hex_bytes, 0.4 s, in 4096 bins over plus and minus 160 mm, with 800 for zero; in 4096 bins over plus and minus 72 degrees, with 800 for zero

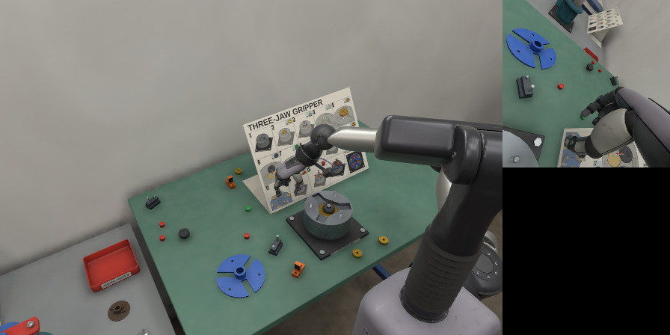R 68 738 765, 1 100 0, -100 1 -6, 21, tips 13 16 104, 13 63 105, 5 37 62, -8 34 55. Base. Camera 1721, -3 64 77, 100 5 0

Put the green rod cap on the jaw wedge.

7D0C2F9047FB7FDA33CB38018058007FF7FD8008007FE80D80080080F800800800
